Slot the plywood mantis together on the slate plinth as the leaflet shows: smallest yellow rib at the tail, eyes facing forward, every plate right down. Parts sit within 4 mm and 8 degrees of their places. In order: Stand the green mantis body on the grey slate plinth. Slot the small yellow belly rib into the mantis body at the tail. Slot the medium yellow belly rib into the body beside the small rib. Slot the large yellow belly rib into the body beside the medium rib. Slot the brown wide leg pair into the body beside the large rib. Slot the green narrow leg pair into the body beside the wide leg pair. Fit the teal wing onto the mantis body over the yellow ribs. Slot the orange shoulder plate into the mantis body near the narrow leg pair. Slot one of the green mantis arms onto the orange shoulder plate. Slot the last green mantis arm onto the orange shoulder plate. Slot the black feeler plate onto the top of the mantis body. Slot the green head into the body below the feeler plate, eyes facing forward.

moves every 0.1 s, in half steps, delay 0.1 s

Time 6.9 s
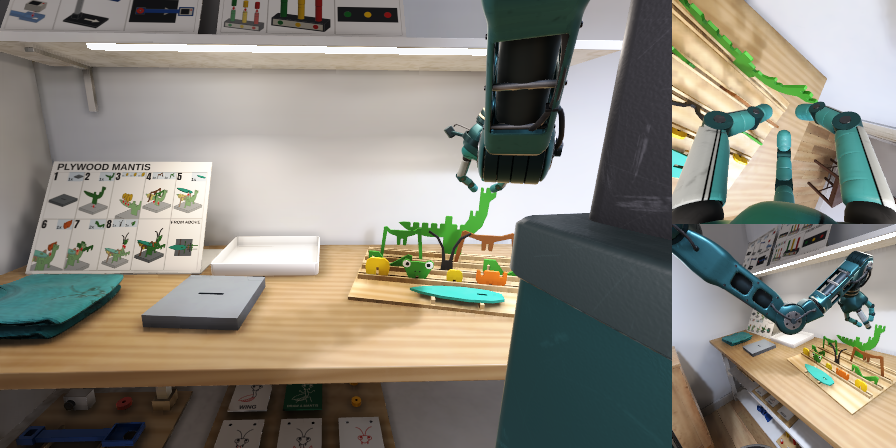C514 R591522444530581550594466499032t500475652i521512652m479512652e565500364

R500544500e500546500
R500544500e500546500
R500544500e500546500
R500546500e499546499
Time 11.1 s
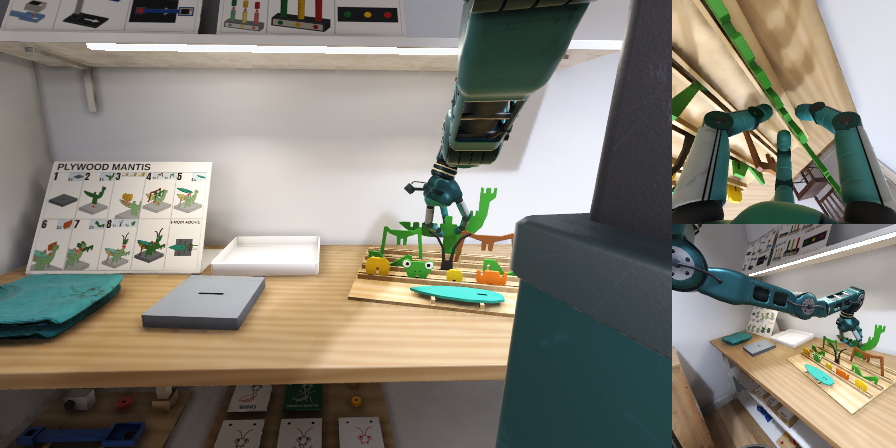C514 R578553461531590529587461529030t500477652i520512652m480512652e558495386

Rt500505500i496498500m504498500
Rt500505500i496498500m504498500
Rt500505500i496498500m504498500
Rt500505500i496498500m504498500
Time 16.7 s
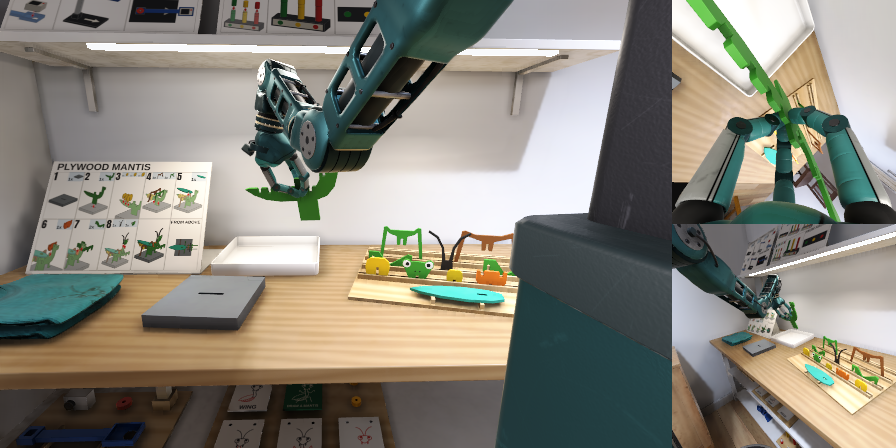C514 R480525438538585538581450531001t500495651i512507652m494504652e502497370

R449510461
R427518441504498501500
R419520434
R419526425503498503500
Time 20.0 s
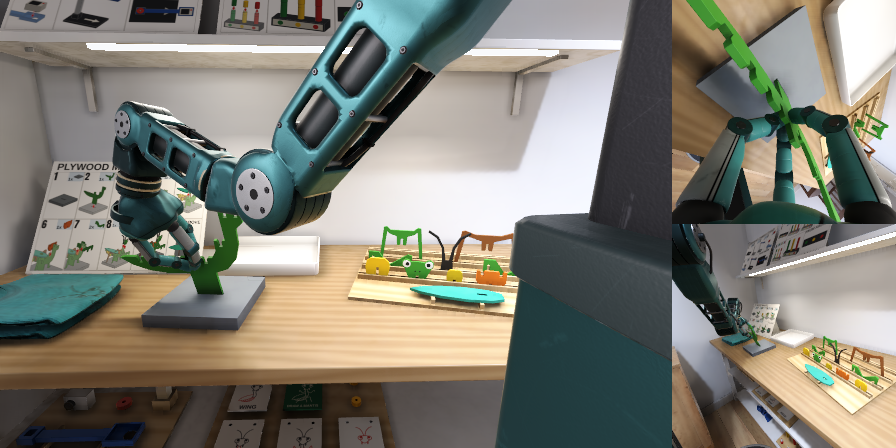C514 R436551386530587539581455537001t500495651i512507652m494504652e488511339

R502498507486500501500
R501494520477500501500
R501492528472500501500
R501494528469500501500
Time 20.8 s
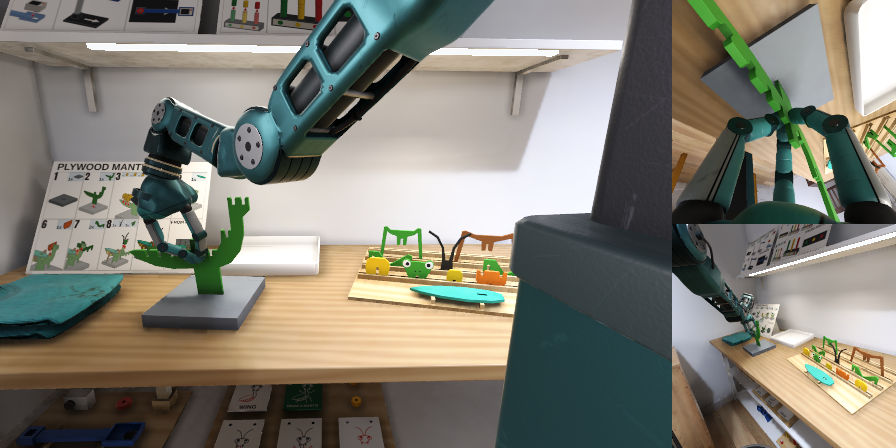C514 R436550393529595511581469549001t500495651i512507652m494504652e484499353

R499500510492500500500
hold
R500498500
R500498500501500501500
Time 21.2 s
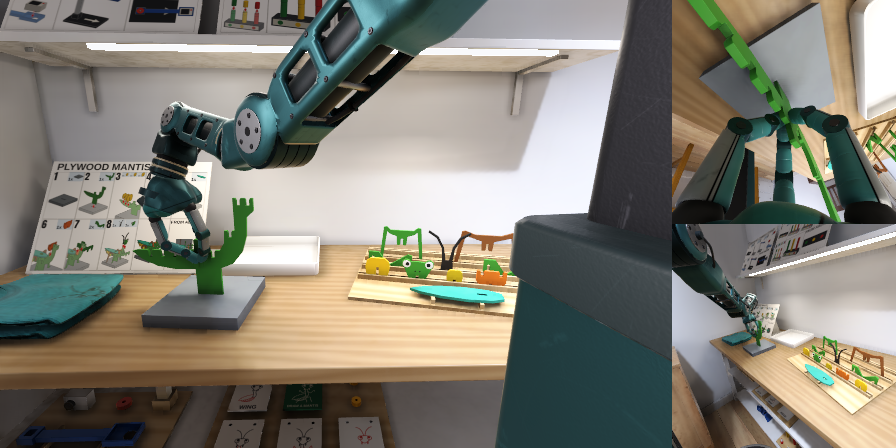C514 R436550394529595505582472551001t500495651i512507652m494504652e483495357

hold
hold
R501504499
R501508499
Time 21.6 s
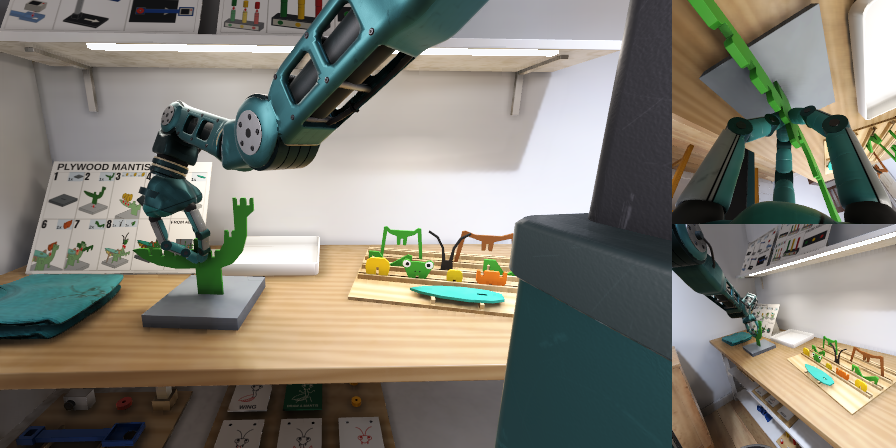C514 R436550394529596506582472551001t500495651i512507652m494504652e484495356

R501510499
R500508500501500501500
R500510500
R500510500t500512493i484491490m515491489
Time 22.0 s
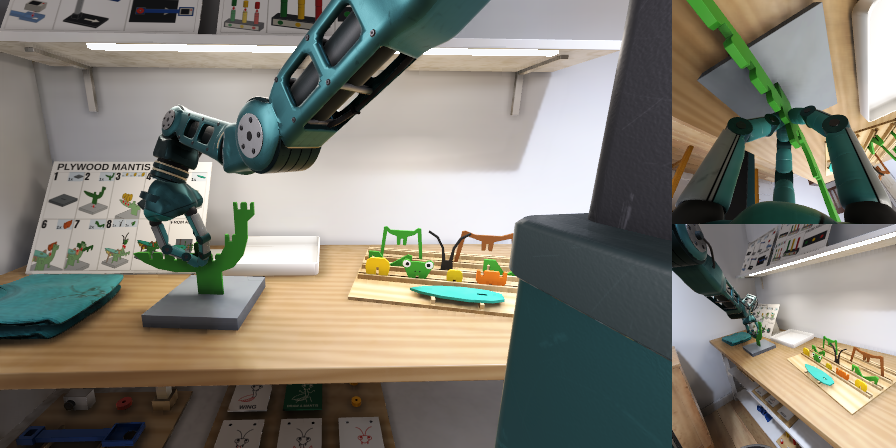C514 R437552394528596506582473550001t500495651i512507652m494504652e484496356

Rt500504498i494497497m505497497
Rt500499500i501500500m499500500
Rt500499500
Rt500498500i501500500m499501500
Rt500498499i501501499m499501499
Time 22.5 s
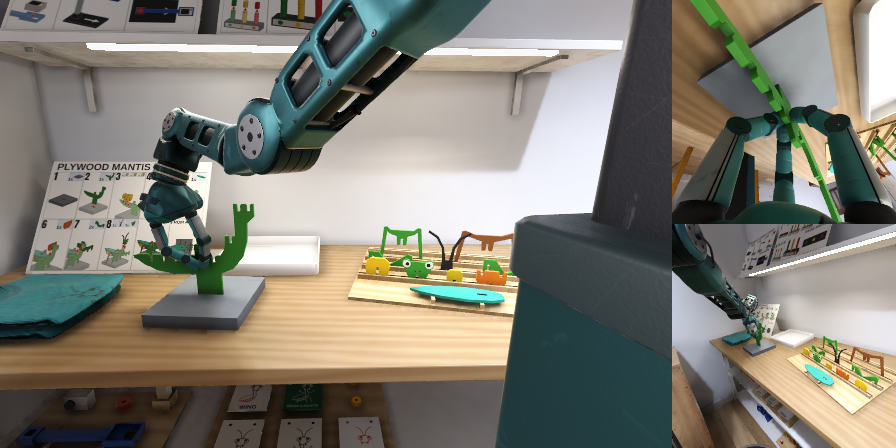C514 R437553394528596507582473550005t500493652i514508652m492505652e484497356

Rt500492500i504502500m495503500
Rt500490500i505503500m494503500
Rt500493501
Ri501500500
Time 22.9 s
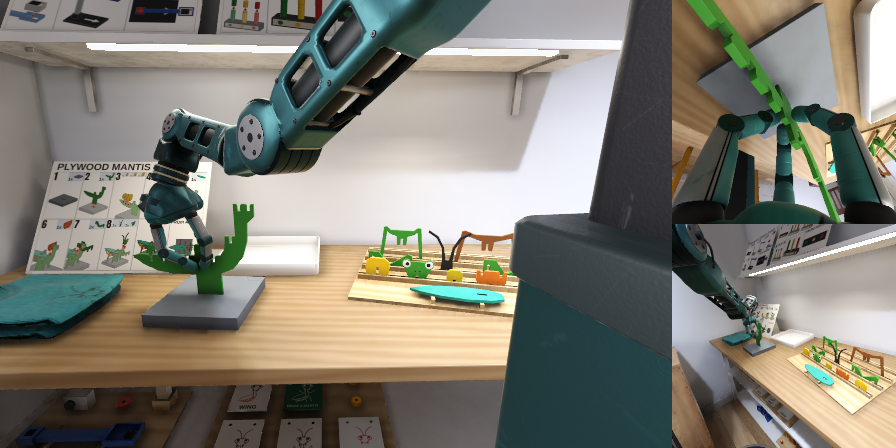C514 R437553394528596507582473550016t500486652i517510652m488507652e484497356

R500498500i498499500
R503492500i496498500
R508486500
R516476501
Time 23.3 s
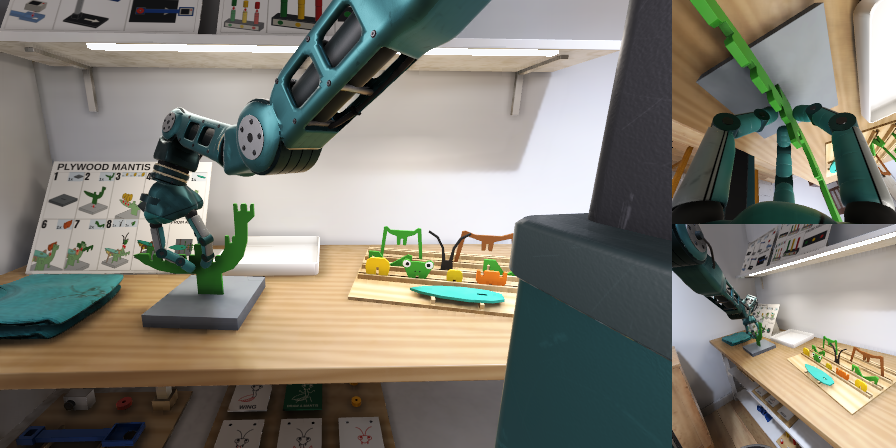C514 R437553394528596506582472550020t500483652i517510652m485508652e484497356

R520466499t500496500i502501500m496502500
R521446501500502500500
R520430505
R515424511501506501500
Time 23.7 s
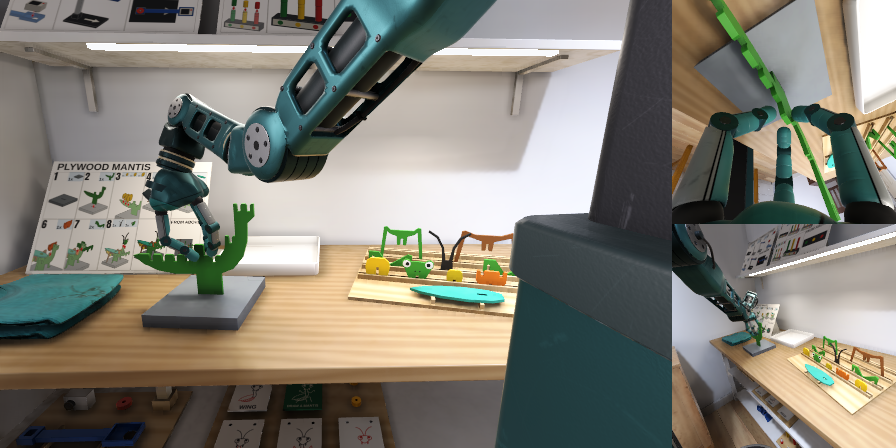C514 R440546394528596507582473550023t500480652i517510652m483510652e487499355

R509426519504508504500
R508428532507514510500
R515434546510520512500
R532448554513526509500
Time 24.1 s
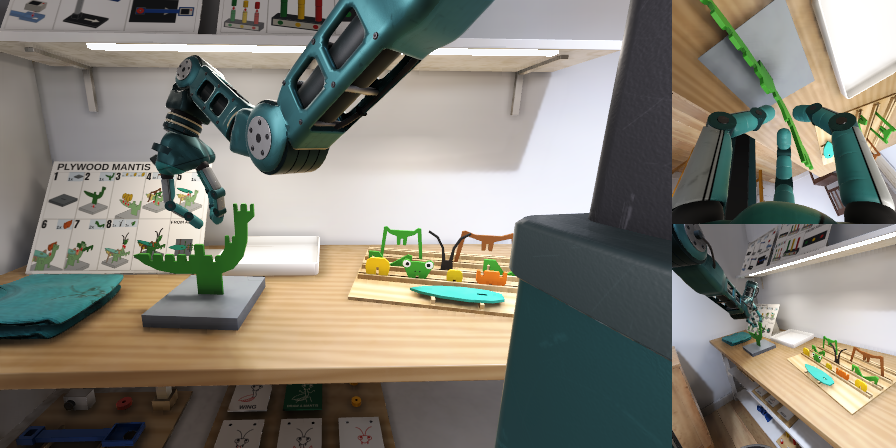C514 R443530398524597508586474544026t500479652i518510652m482511652e487496359

R548466557512530505500
R570488559511532500500
R587508559510532493500
R598524553508532488500
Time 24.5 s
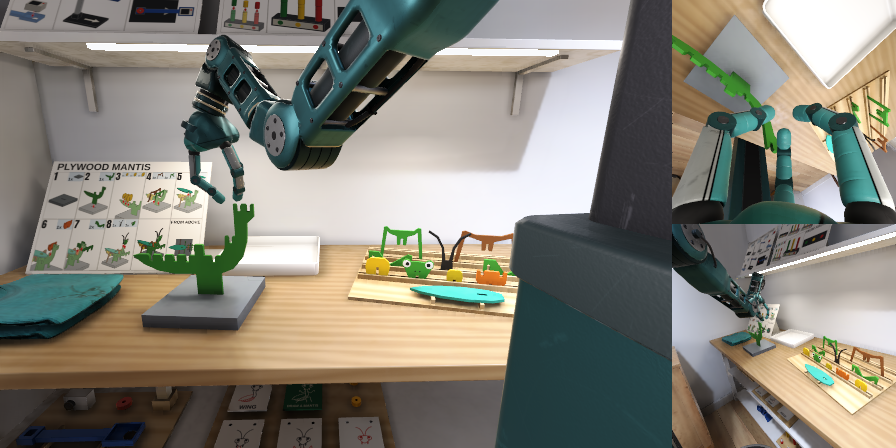C514 R452523410522597512594476524026t500479652i518510652m482511652e492496364

R602530545505530486500
R605536537504530484500
R604538528502528483500
R606540521502528483500
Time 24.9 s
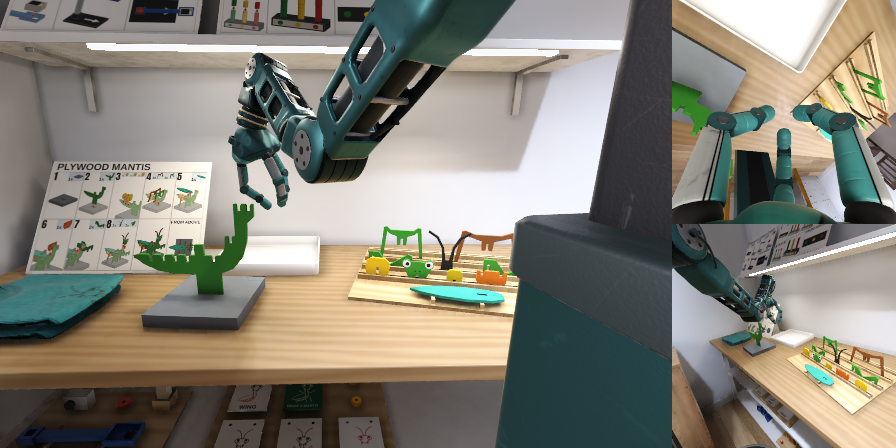C514 R473528419533594509594467502026t500479652i518510652m482511652e501501366

R607540517502526483500
R608540513502526483500
R608540513504528484500
R610538514506528484500
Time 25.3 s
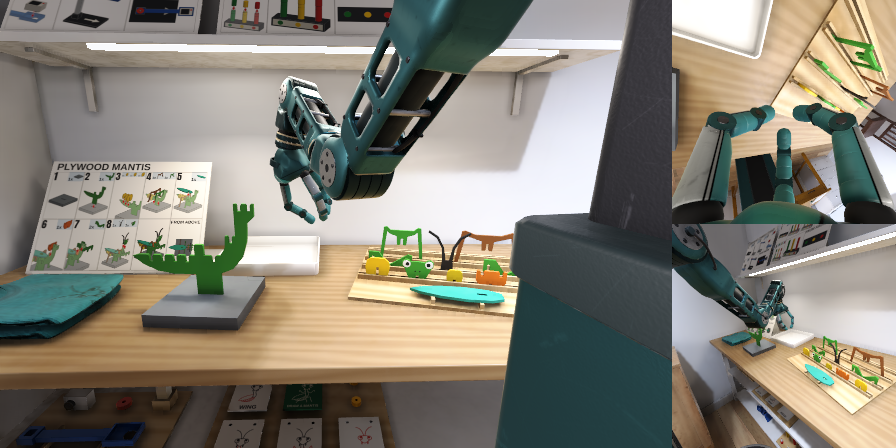C514 R496537422545589502588456484026t500479652i518510652m482511652e511507365

R608538513509528484500
R609538508509528484500
R609538503511528483500
R610536498511526483500
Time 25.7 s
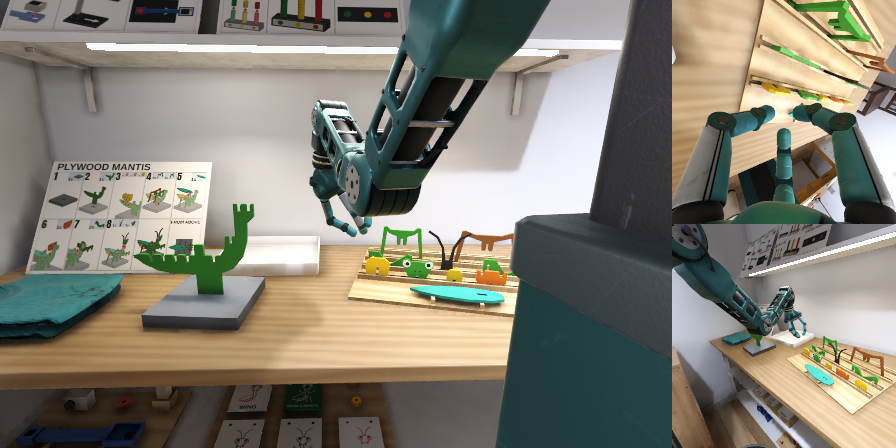C514 R519544424554584496578448464026t500479652i518510652m482511652e520513362

R609534494511524483500
R610534487508524483500
R605536480508522483500
R595536479506520484500
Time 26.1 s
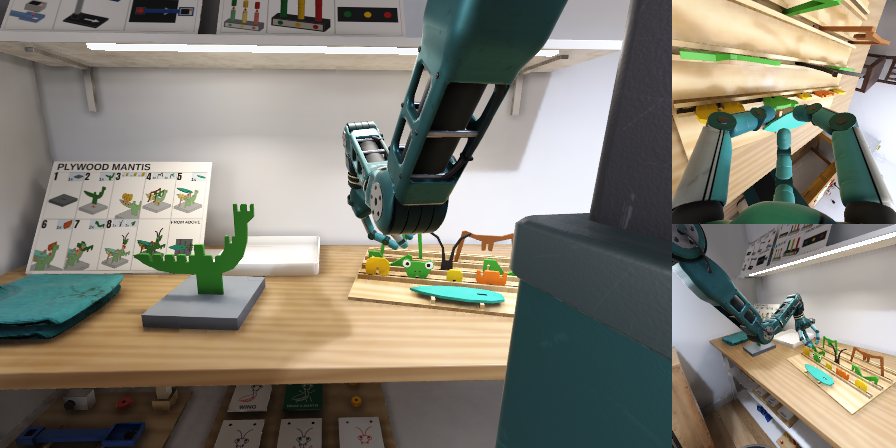C514 R542551423563577491563443447026t500479652i518510652m482511652e528518357

R581536480505516486500
R559532483504510490500
R536530487
R517518494500502497500
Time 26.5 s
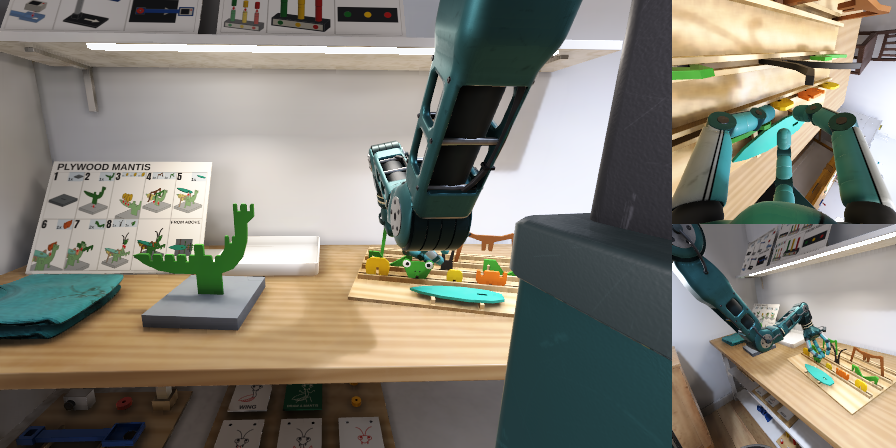C514 R559559418568572486550440438026t500479652i518510652m482511652e534522352

hold
hold
hold
hold
R506500500501500501500
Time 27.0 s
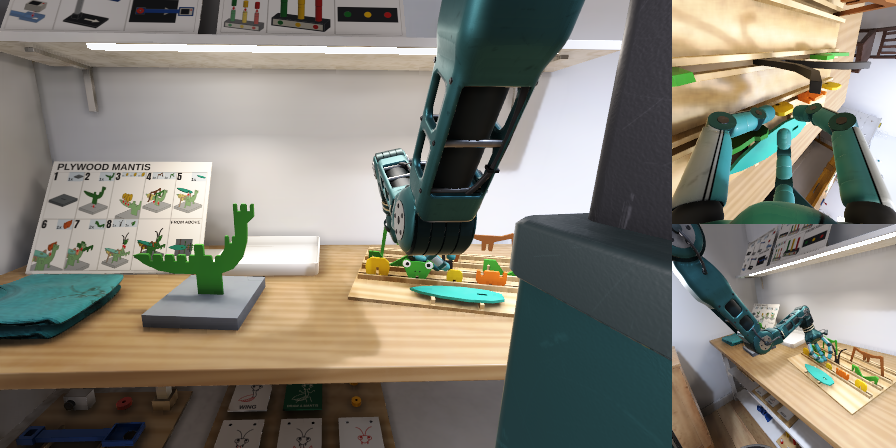C514 R561561418569571485549439438026t500479652i518510652m482511652e534522351

R511502497504500501500
R514508497503500503500
R511516497
R507520498
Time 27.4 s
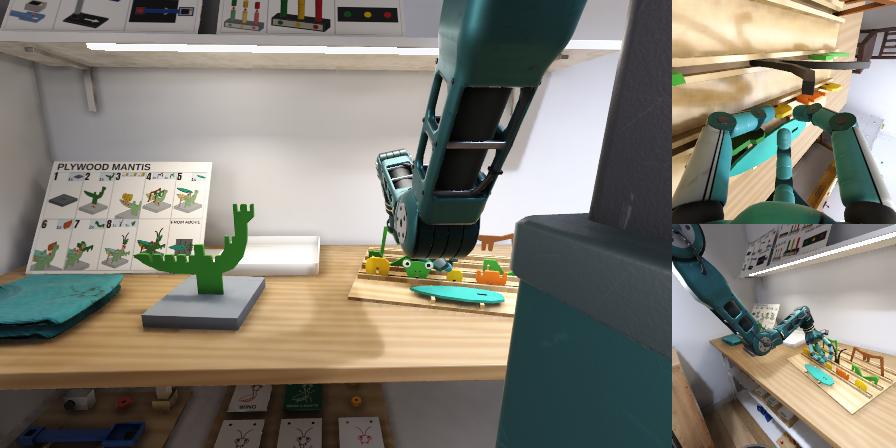C514 R563562417568572486550440437026t500479652i518510652m482511652e535523349

R507518498
R506514500
R504510498
R501506499
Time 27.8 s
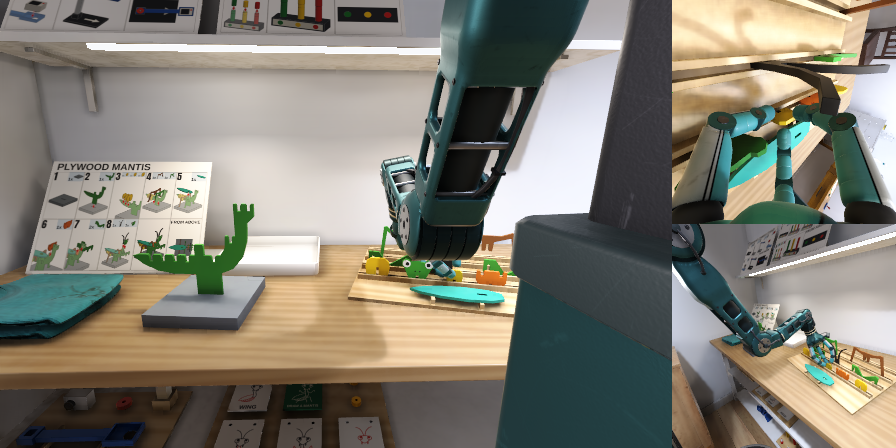C514 R565565417568572486550441437026t500479652i518510652m482511652e536523349

hold
hold
Rt500502500i498499500m502499500
Rt500504500i496498500m504498500
hold
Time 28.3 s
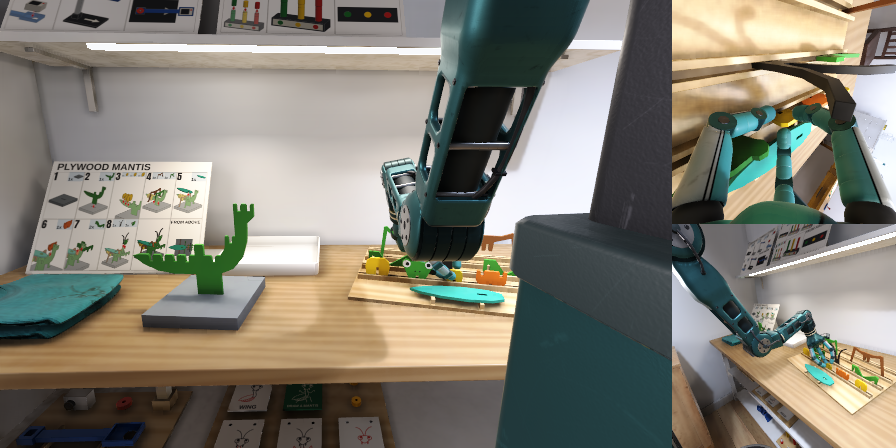C514 R565566417568572486550441437024t500480652i517510652m482510652e536524348

Rt500499500i496498500m504498500
Ri496498500m504498500
Ri496498500m504498500
Ri496497500m504498500
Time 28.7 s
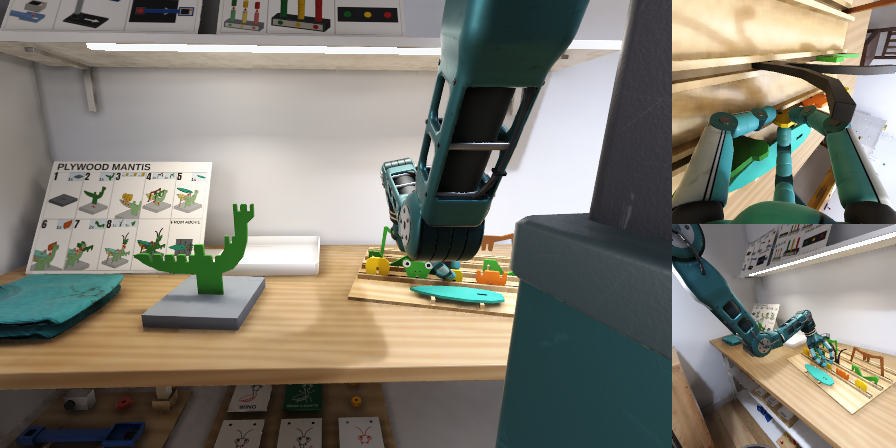C514 R565566417568572486550441437016t500480652i513507653m487507652e536524348

Ri495497500m504498500
Rt500502499i497498498m503498498
Rt500508497i491495494m510494494
Rt500514494i484491489m517490489
Rt500517492i481489487m520488486
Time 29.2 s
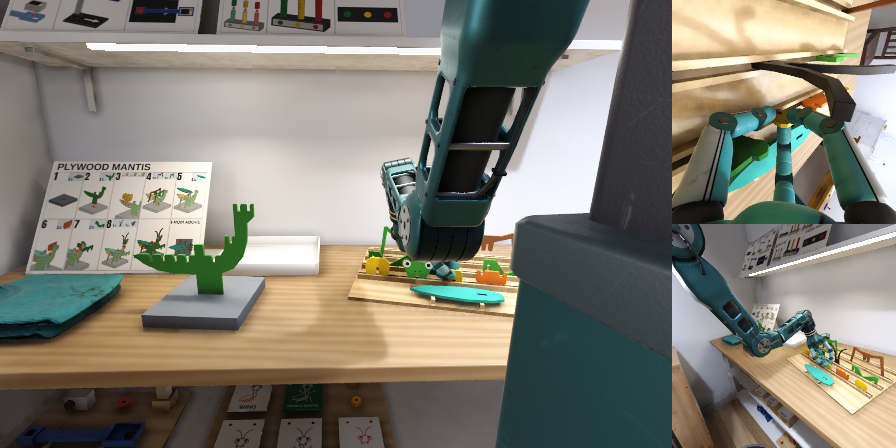C514 R565566417568572486550441437012t500480652i510506652m489506652e536524348

Ri482489487
Rt500505497m522488485
Rt500504498m521488486
R500492500
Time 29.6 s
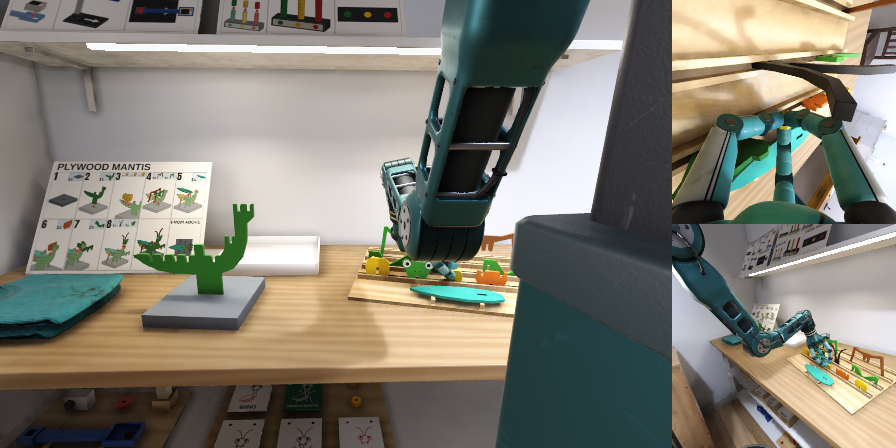C514 R565566417568572486550441437003t500491648i506504650m489506652e536524348

R500484500i483492488
R500472500t500504498i483492488
R499466501i483492488m522488485
R490460507500496500500i483492488m522488485
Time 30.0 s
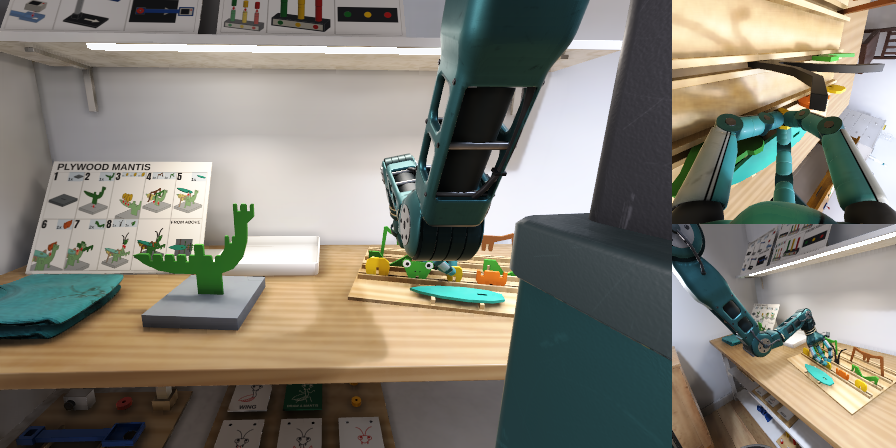C514 R565563417568572486550441437003t500491648i506504650m489506652e536523349

R475458515500490500500i483493488m522488485
R449460526499482499500i483493488m522489485
R426466536499474499500i483493488m522489485
R410474539499468499500i483493489m522489485
